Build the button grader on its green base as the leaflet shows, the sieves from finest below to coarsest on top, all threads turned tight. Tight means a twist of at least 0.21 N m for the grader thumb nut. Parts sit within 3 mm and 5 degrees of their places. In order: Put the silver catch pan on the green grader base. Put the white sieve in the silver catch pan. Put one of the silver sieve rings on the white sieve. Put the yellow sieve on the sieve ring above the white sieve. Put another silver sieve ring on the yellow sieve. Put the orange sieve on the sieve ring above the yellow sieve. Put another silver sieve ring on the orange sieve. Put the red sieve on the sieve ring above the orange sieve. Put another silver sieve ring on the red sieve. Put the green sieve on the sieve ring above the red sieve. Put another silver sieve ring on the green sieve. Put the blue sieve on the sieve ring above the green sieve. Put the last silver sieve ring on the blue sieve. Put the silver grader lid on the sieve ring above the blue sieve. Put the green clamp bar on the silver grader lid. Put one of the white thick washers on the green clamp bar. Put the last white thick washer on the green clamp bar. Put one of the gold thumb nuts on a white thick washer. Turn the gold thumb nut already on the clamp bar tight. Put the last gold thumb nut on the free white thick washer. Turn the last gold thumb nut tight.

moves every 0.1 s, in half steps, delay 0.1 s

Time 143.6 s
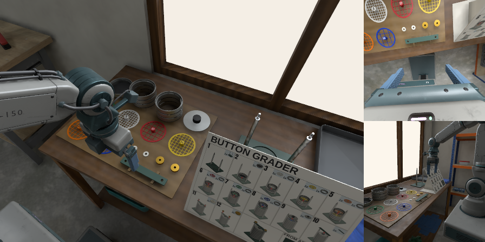C551 R458626321500600500586500448110e404536259

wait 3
R500502500e502488504
Re506480506
Re509474508
Re508474510
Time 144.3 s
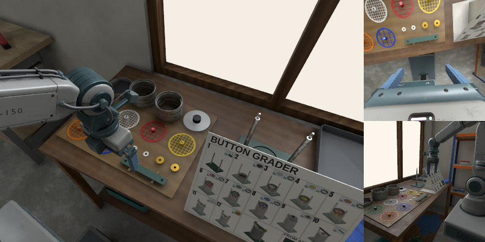C551 R458626321500600500586500448110e405534260

Re510470511
Re511466512
Re512462515
Re516460517
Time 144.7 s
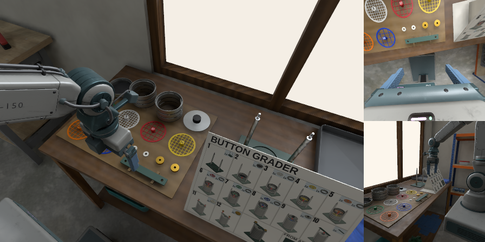C551 R458626321500600500586500448110e407528262

Re517458518
Re519458519
Re518458521
Re518460521
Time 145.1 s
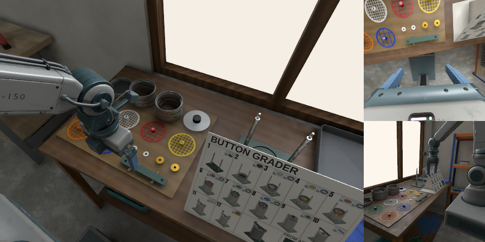C551 R458626321500600499586500448110e410519265

Re520462522
Re520462522
Re520462524
R500500500e520462524
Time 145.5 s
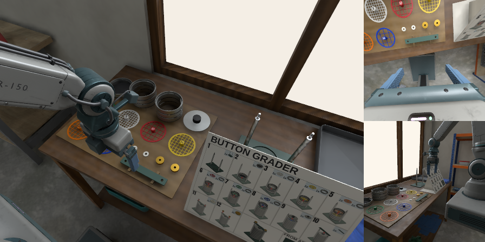C551 R458626321500600500586500448110e414511270

Re521466523
Re517472518
Re514478516
R500498500e511482512
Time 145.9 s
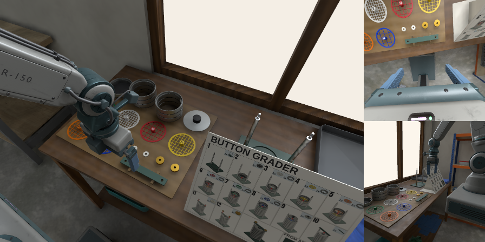C551 R458626321500600500586500448110e418505275

Re508486510
hold
hold
hold
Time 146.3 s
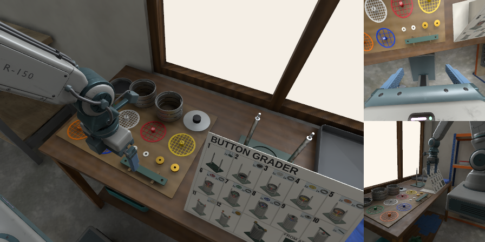C551 R458626321500600500586500448110e420502277

hold
hold
B500500496
B500500489
B500500479
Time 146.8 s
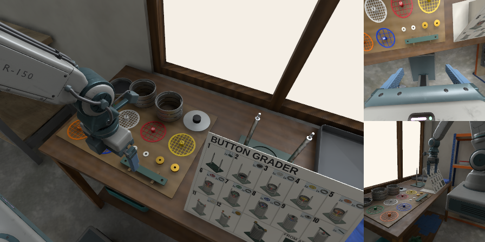C551 R459626320500600500585500448110e420502277

B500500470
R501500498 B500500463
B500500457
B500500450
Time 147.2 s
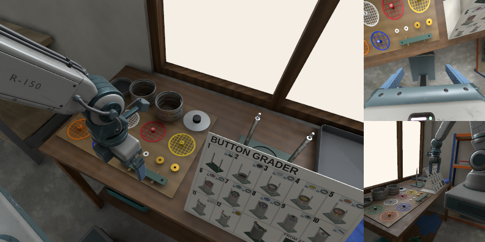C551 R465626314500600500581500441110e422502275

B500500443
B500500437
R501498498 B500500431
B500500426
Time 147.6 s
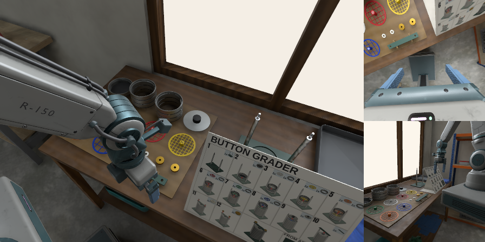C551 R476626302500600500570500429110e427502270

B500500421
B500500418
B500500415
B500500412
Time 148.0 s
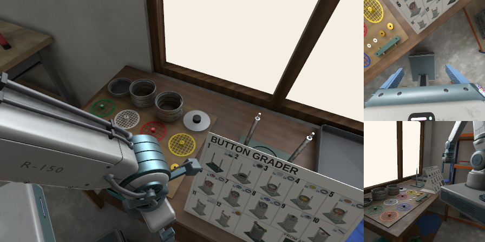C551 R487626282500600500553500415110e431502262

R501500498500502500500 B500500410
B500500409
B500500409
B500500409
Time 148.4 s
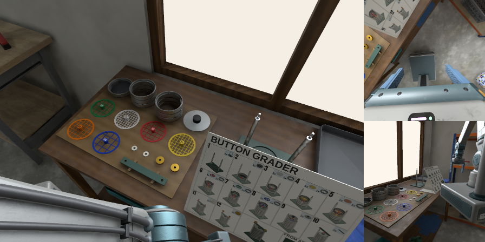C551 R494626258500600500529500404110e435502252

B500500410
B500500413
B500500416
B500500419
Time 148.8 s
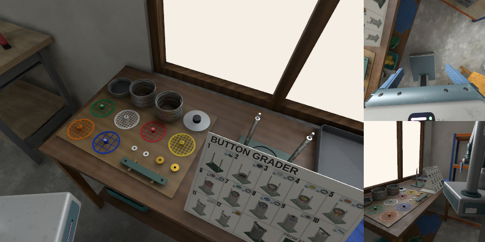C551 R494626232500600500505500400110e436502241

B500500423
B500500428
R499500502 B500500434
B500500440
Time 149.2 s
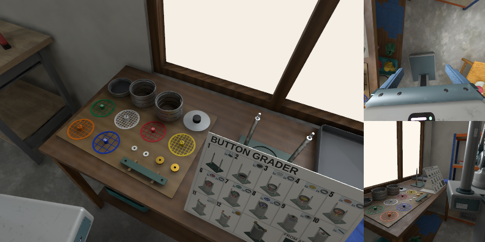C551 R490626211500600500483500401110e435502232

B500500446
R502500501 B500500453
B500500460
R502500501500498500500 B500500468
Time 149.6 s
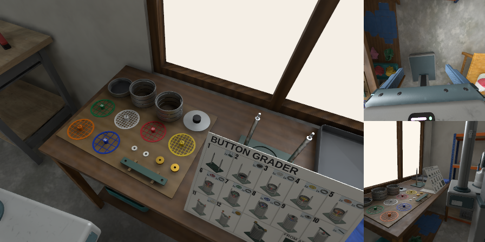C551 R484626198500600500469500405110e432502226

B500500476
B500500484
B500500492
B500500500
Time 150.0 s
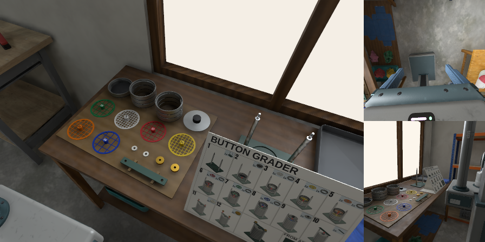C551 R481626192500600500464500407110e431502223

B501500508
B503500516
B505500524
R502500501 B506500531
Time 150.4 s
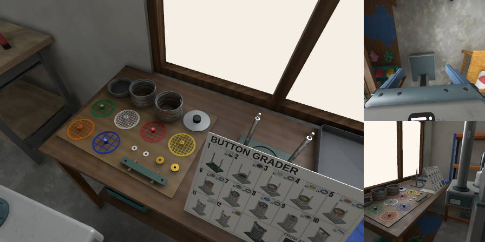C551 R483626194500600500466500406110e432502223

R501500503 B508500537
B509500544
B510500550
B511501556
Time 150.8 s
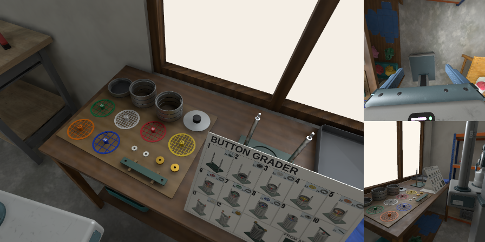C551 R491626203500600500476500403110e436502226

B513501561
R502500501 B514501566
B515501571
B515501576
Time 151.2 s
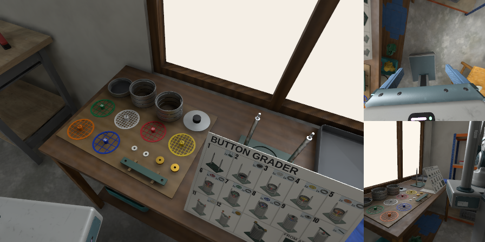C551 R501626219500600500494500400110e443502232

B516501580
B517501583
B518501586
B518502589
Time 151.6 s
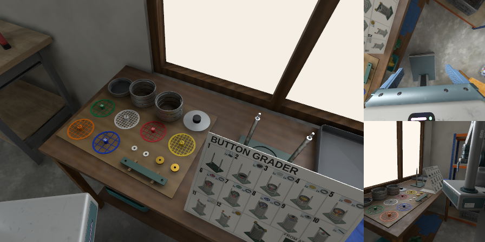C551 R510626242500600500516500401110e451502242

B519502591
B519502592
B519502591
B518502592
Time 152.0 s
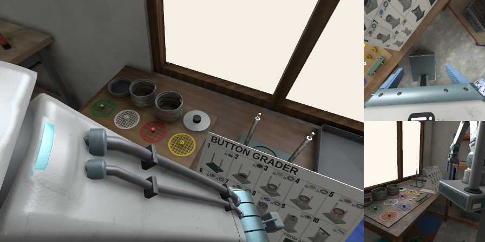C551 R514626270500600500540500409110e457502254

B518502591
B518502589
B519502586
B518502584
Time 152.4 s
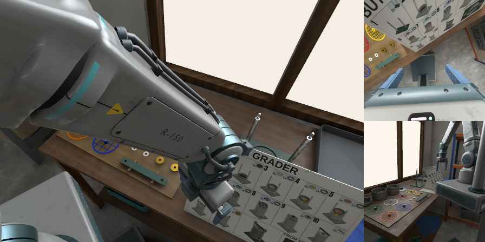C551 R510626298500600500562500422110e459502268

B517502581
B516502578
B515502573
B514501569
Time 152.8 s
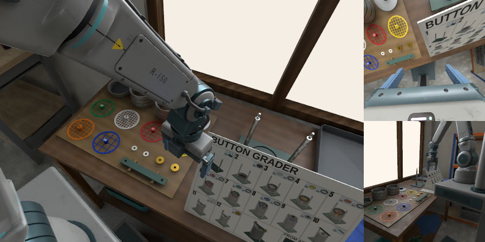C551 R502626321500600500579500438110e458502281

B513501564
B512501559
B511501554
B510501547
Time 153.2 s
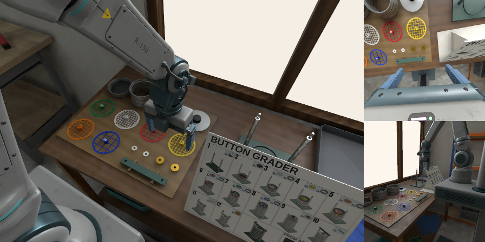C551 R491626338500600500588500453110e455502290

B508501541
R501500498 B507501534
B505501528
B504501521
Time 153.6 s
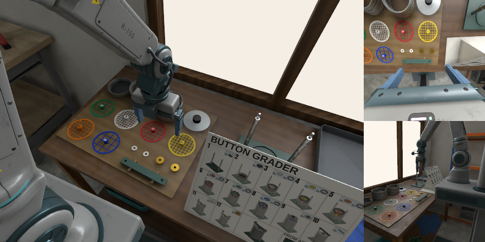C551 R483626347500600500593500463110e453502296

B502501514
R501498498
hold
hold
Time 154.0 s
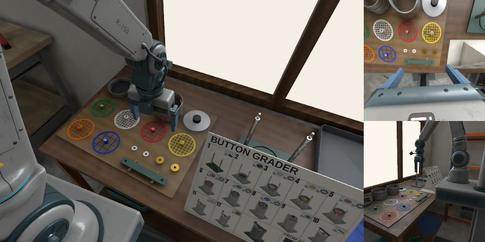C551 R481626349500600500594500466110e452502298

hold
R500488500 B500500500
R497476505500500500495
R489470526500496500500
R477478552500492500489
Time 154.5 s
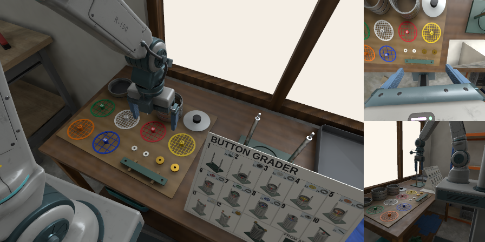C551 R481623349500600500594500466109e451501297

R469502577500488500500
R465526591500484500492
R461542596500484500500
R460544598500484500493
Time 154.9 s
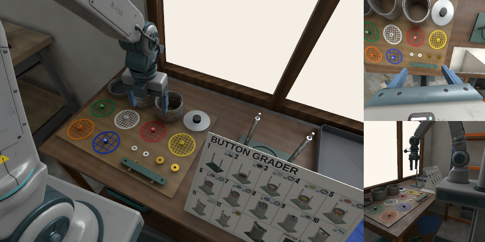C551 R475623363500600500596500473090e451504304

R459542597500484500500
R460542595502484501492
R461544596502484501500
R461544596503486499493
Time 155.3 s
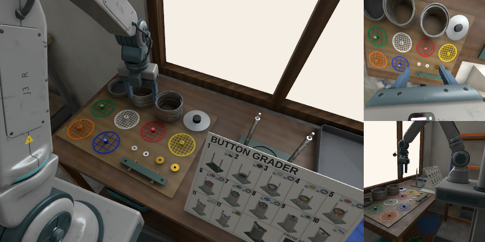C551 R467632382500600499599500485075e453512321

R461544596501486498500
R460544595500484500492
R461544596502484501500
R461544596502484501493
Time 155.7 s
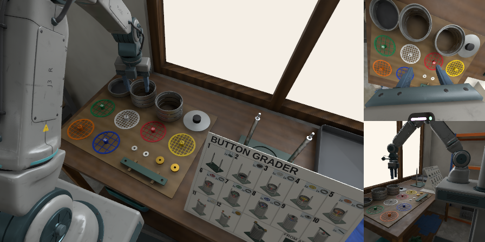C551 R459640402500600499600500495060e452523337

R461544593503486499500
R461546593501486498492
R463546594503484499500
R463546594502484501493
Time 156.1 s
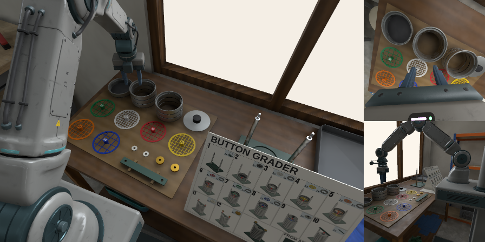C551 R450650421500600499600500506045e450538351

R463546594502484501500
R462548592500486500495
R465552582501488498500
R472552568503490499500
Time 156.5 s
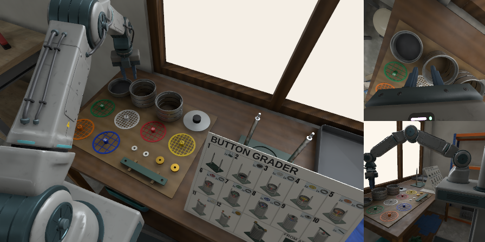C551 R442659440500600499599500516033e445559363

R484542544502492501500
R493530522
R499516506
R500506500
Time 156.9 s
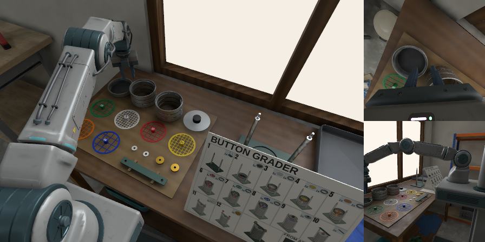C551 R438668450500600499598500522033e442578368

hold
hold
hold
R503508502
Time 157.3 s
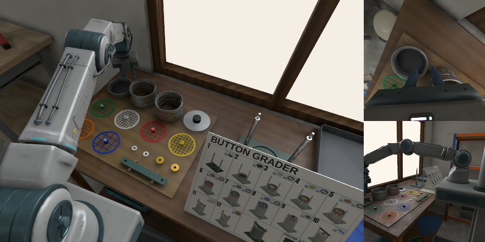C551 R438669450500600500598500522033e442578368

R505518503
R508536503
R509548501501500498500
R508554503
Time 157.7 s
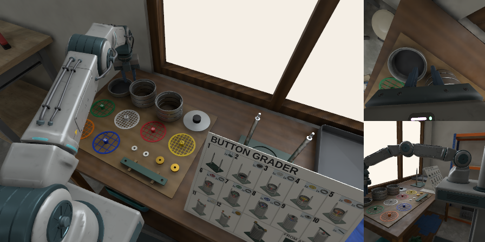C551 R439674451500600500598500522033e442582369

R503548502
R500536500
R500524500
R500514500
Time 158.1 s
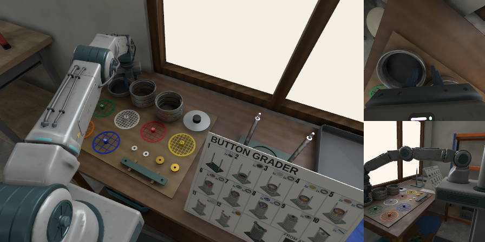C551 R440682451500600500598500522033e442590370

hold
hold
hold
R500498500500500500467
hold
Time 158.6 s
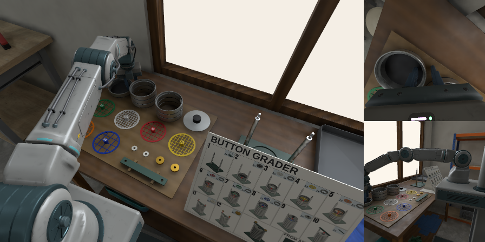C551 R440684451500600500598500522033e442591370

hold
hold
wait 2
R500494500
R500482500
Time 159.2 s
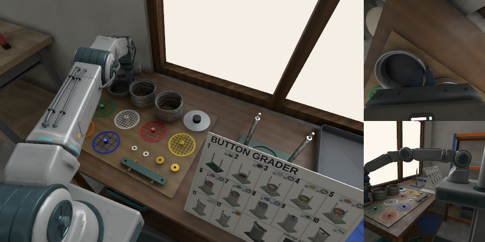C551 R440683451500600500598500522008e442591370

R500456500
R501426498
R507400497
R514388492499496502500
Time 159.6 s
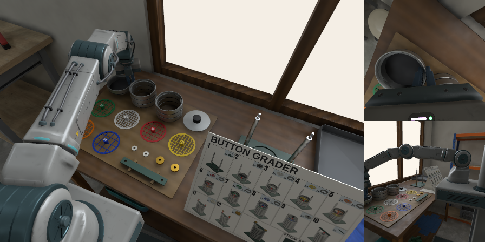C551 R440676451501600500598499522008e442584369

R530392481499492502500
R552406466499486502500
R572424455500482500500
R588444446500480500500
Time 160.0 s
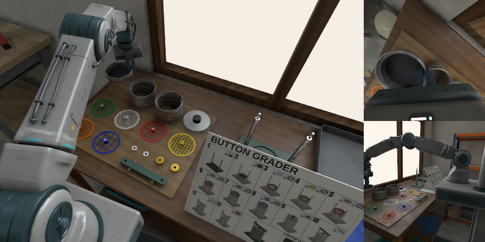C551 R446655447500600500596500527008e447565365

R594458443500478500500
R598464441497476501500
R598466441497476501500
R598468441500476500500
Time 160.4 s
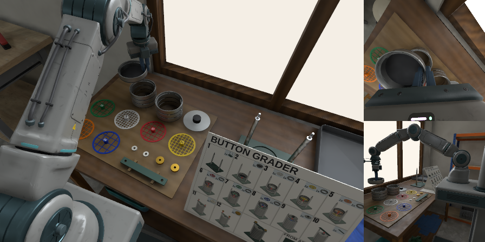C551 R464645436500600500591500542008e458550357

R598468441500476500500
R599466439500476500500
R598466441499476502500
R598466441499476502500
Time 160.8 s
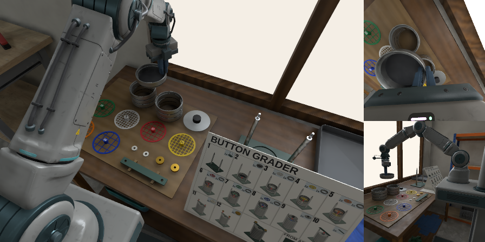C551 R485638425500600501582499557008e470541347

R598466441498476499500
R598468441498476499500
R596468440500476500500
R599470439500476500500
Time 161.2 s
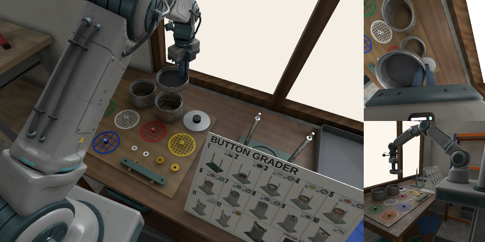C551 R504632413500600500571500570008e480535337

R599470439500476500500
R598472441500476500500
R598474441500476500500
R599476439500476500500
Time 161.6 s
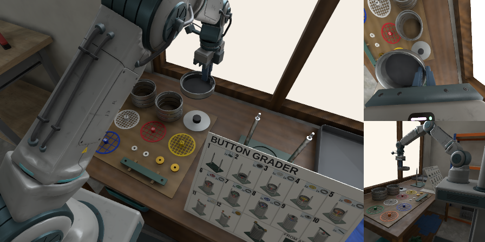C551 R525626401500600500558500581008e489533328

R600480437500476500500
R600482437497476501500
R601484440498476499500
R601486440500476500500
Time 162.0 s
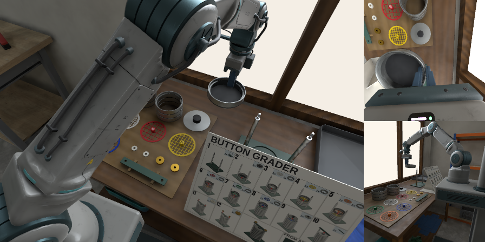C551 R545622389500600500543500590008e498535320

R600492437500476500500
R601492436500476500500
R598494441500476500500
R590494445500476500500
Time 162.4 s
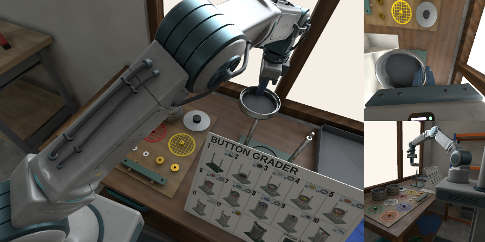C551 R566619376500600500527500596008e507541314

R572500455498482499500
R550504470499488497500
R526504485
R509500494500498500500
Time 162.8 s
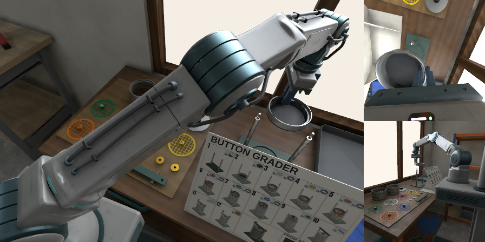C551 R581619368500600500514500599008e514550312

hold
hold
hold
R500510500
R500524500
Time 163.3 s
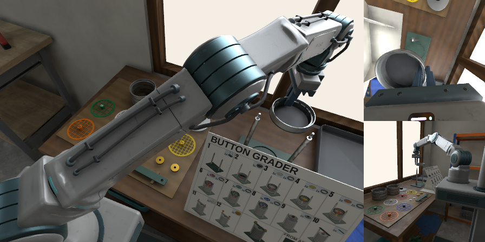C551 R582619367500600500513500599008e515551312

R500550500
R498570499
R498590499
R498602499
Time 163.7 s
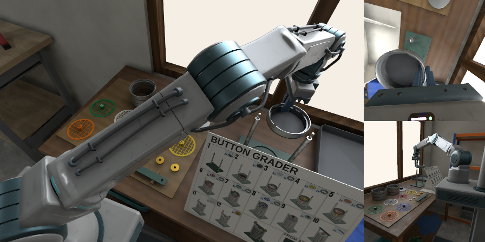C551 R582628367500600500513500599008e516553312

R498608499
R498608499
R498606499
R498604499
